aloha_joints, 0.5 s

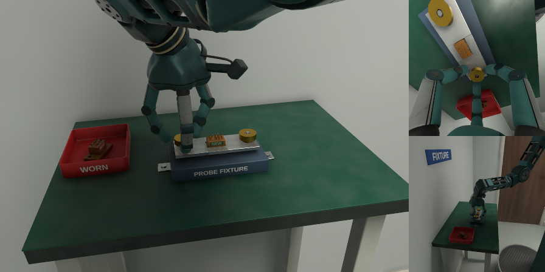R joints -63 23 64 -40 -88 -89, 332 351 59, -1 0 -100, -90 44 1, 40, tips 0 -28 152, 25 14 152, -24 14 152. Torso joints 803. Base. Camera -102 129 326, 81 34 -48, 37 -93 -4
[-1.106, 0.404, 1.123, -0.690, -1.528, -1.553, 0.27, 0.000, -0.028, 0.152, 0.025, 0.014, 0.152, -0.024, 0.014, 0.152, 0.803, 0.000, 0.000, 0.000]

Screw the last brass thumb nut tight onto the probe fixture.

[-1.012, 0.202, 1.426, -0.314, -0.996, -2.637, 0.19, 0.000, -0.021, 0.152, 0.018, 0.010, 0.152, -0.017, 0.010, 0.152, 0.803, 0.000, 0.000, 0.000]
